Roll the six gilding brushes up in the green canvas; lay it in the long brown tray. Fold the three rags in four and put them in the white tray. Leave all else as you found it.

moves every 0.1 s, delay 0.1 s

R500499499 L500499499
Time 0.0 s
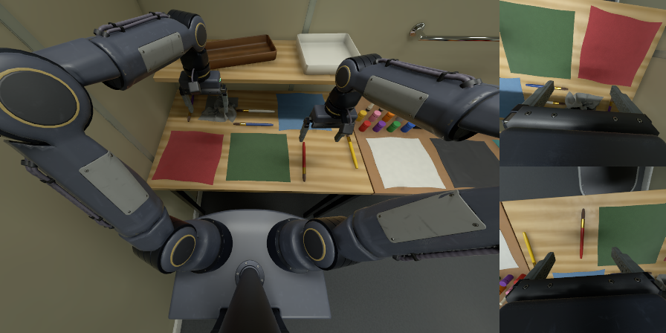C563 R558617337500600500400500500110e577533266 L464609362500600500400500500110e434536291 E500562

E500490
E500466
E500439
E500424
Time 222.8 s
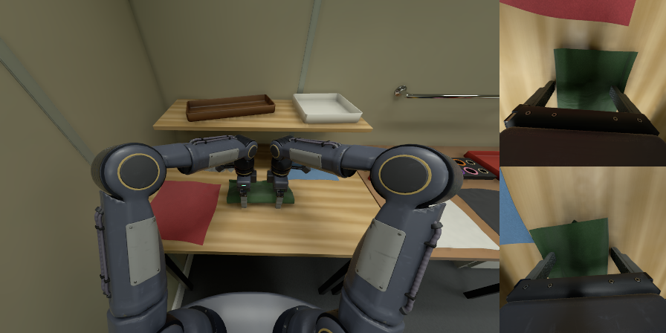C543 R527633359500600497497497400107e566545300 L495633359500600497502503600107e447547305 E500542

R500500502 L499501502
R500500501 L499501501
hold
hold
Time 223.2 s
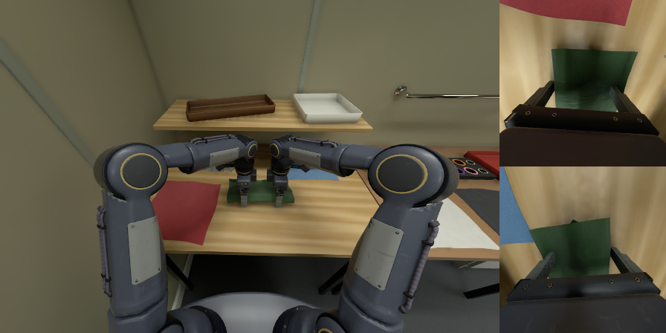C543 R527633360500600497498497400107e566545300 L495633360500600497502503600107e448548306 E500542

hold
R499500499501500500497 L500500499501500500497
R499499499502500500500
R500498499502500500500 L500498499502500500500
R500498499502500500500 L499498499502500500500
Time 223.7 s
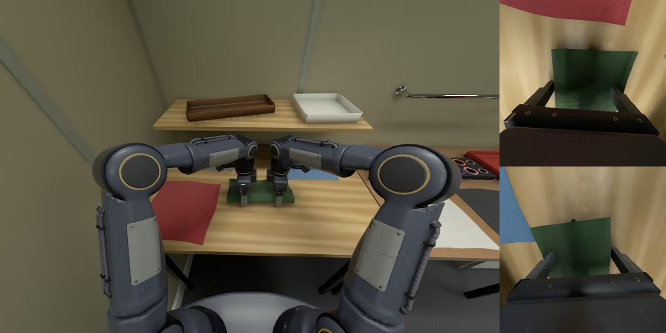C543 R527633360500600499498499400107e566544299 L495633360500600499502501600104e447547305 E500542

R500498498 L499498498501500500497
hold
R500499497 L500499497500500500497
R500500497500500500497
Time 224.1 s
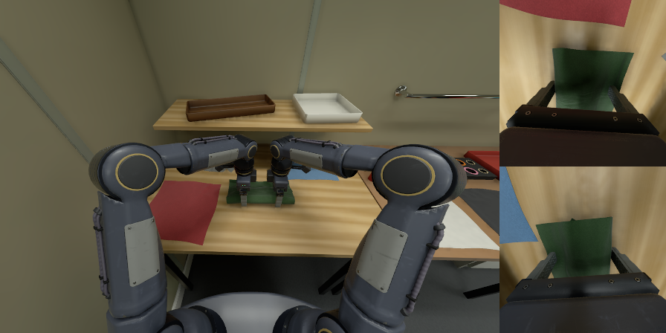C543 R527633359500600500497500400104e566544298 L495633360500600500502500600098e447547304 E500542

R499499497 L500499497501500500497
R499499497500500500497 L500500497
R500499497 L500500497500500500497
R500500497500500500497 L500499497
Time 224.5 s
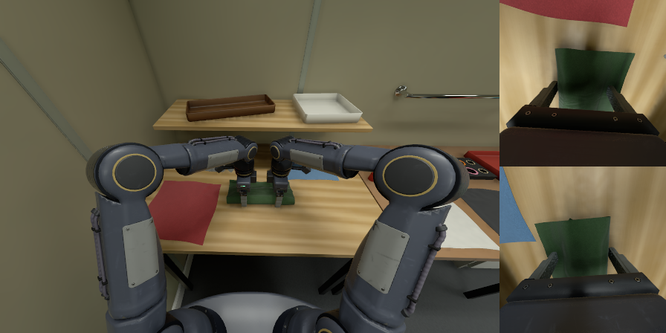C543 R527632358500600500497500400098e566544298 L495633359500600500502500600092e447546303 E500542

L500499497500500500497
R500499497500500500497
R500499497 L499500498500500500497
R500499497500500500497 L499499497
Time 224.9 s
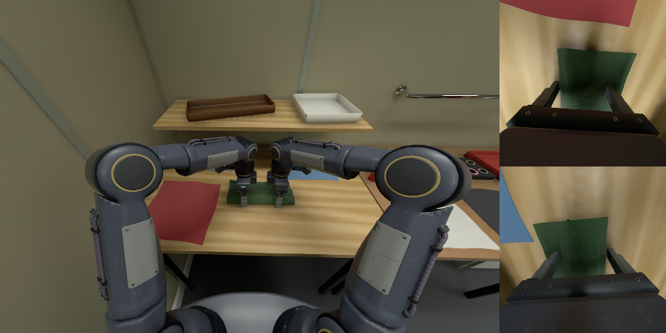C543 R527632358500600500497500400092e566543297 L495633358500600500502500600086e447546303 E500542

L500499497500500500497
R499499497500500500497 L500499497
L500500497500500500497
R500500497501500500497 L500499497
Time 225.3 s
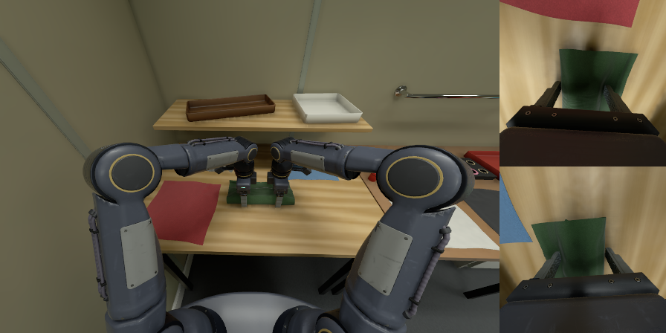C543 R527632357500600500497500400086e567543296 L495633357499600500502500600080e447545302 E500542

R500500497 L500499497500500500497
R500499497500500499497
R500499497 L500500497500500500497
R500500497500500500497
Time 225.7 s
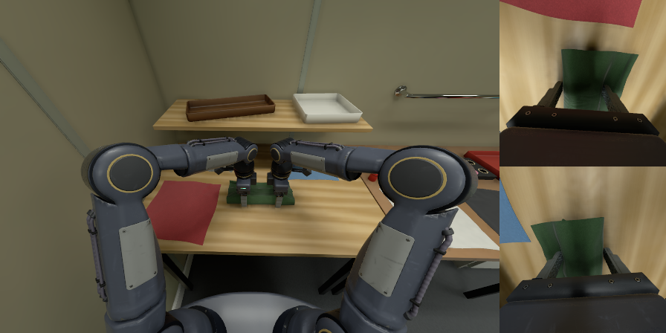C543 R527632356501600500498500400080e567543296 L495633357500600500502500600074e446545302 E500542

L500499497500500500497
R499499498500500500497 L500499497
R499499497 L500500497500500499497
R500499497500500500497 L499500497
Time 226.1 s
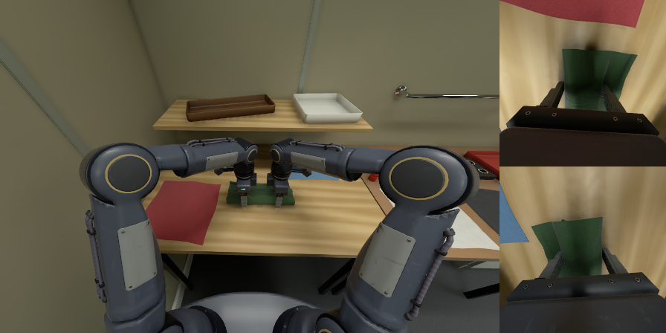C543 R527633355500600500497500400074e567542295 L495633356500600500502500600068e446545302 E500542

R500499498 L499499498500500500497
R500499498500500500497
L500499499500500500497
R500499499500500500497
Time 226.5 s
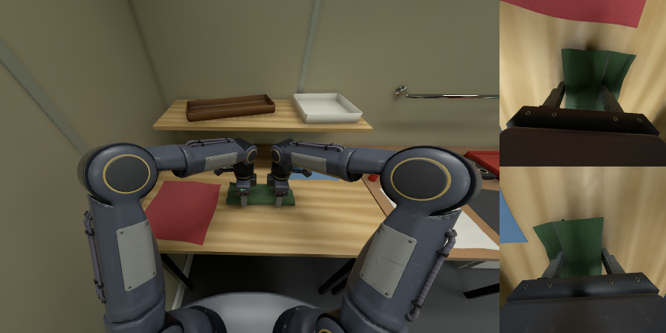C543 R527632355500600500497500400068e567542295 L495633355500600500502500600062e446545301 E500542

hold
R500500500500500500497
L500500499500500500497
R500500499500500500497 L500500500
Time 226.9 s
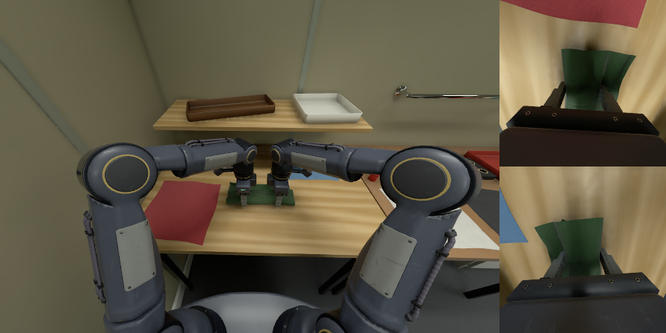C543 R527633355500600500497500400062e567542295 L495633355500600500502500600060e446545301 E500542

R500500499 L500500500501500500497
R500500500500500500497 L500501500
R500501500 L500501500500500500500
R500501499500500500497
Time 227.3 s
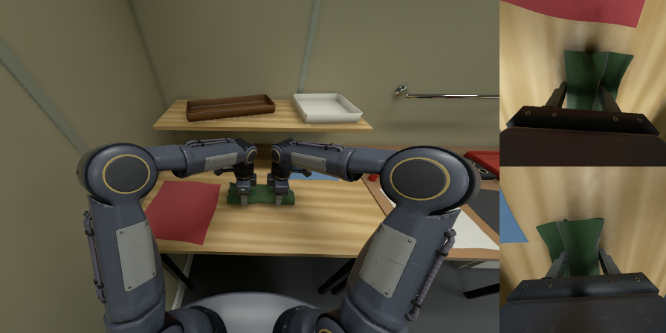C543 R527633355500600500498500400057e567542295 L495633356500600500502500600057e446545301 E500542

R500500500 L500500500500500500497
R500499500500500500497
L499499500500500500497
R499499500500500500497
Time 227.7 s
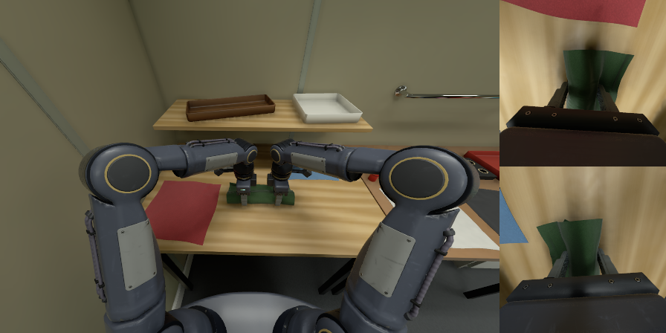C543 R527633355500600500498500400053e567543296 L495633356500600500502500600051e446545302 E500542

L500499500500500500497
R500499500500500500497
L500500500500500500497
R500500500501500500497
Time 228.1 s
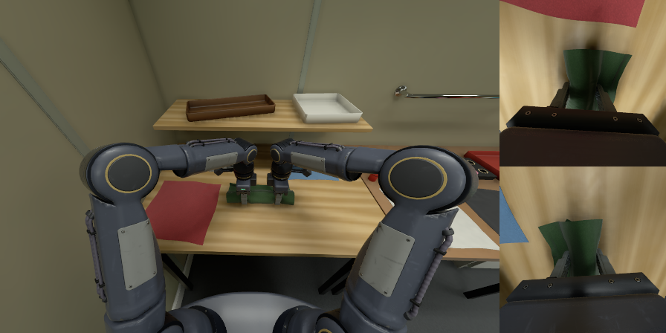C543 R527633355500600500498500400047e567543296 L495633356500600500502500600046e446545302 E500542

L500499500500500500497
R500499500500500500497 L500499500
hold
hold
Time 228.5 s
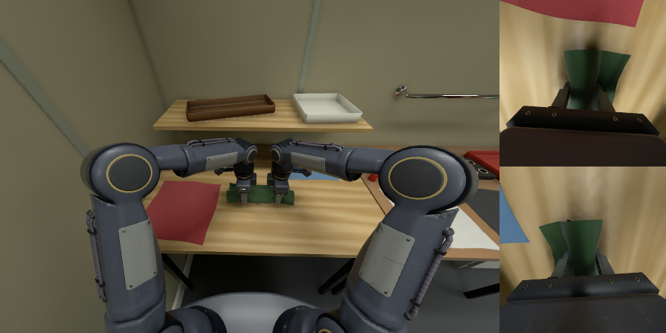C543 R527633356500600500498500400045e567543296 L495633356500600500502500600045e446545302 E500542

hold
hold
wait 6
L500500500499500500504
L500500500498500500500
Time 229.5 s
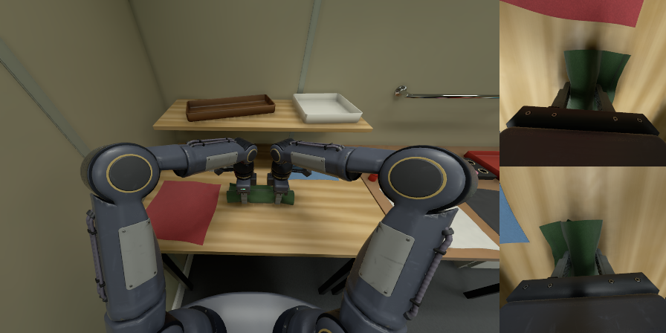C543 R527633356500600500498500400045e567543296 L495633356500600500502500600045e446545302 E500542

L500500500498500500500
L499501499498500500500
hold
hold
